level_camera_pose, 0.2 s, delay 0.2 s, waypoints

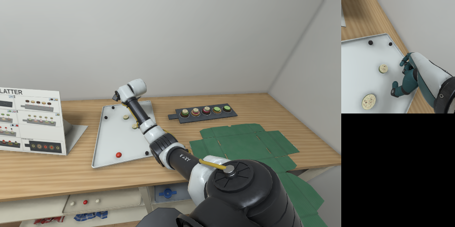R -222 523 609, 0 100 0, -62 0 78, 34, tips 15 13 109, 15 81 110, 6 44 74, -10 40 66, -22 39 60. Base. Head -46 40. Camera 586, 2 67 74, 100 -3 0
R444631402500600500438500578034t500500500i500500500m500500500r500500500l500500500 B500500500 E500500

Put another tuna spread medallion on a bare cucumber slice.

R436637397500600500445500584034m500500499 B501500500
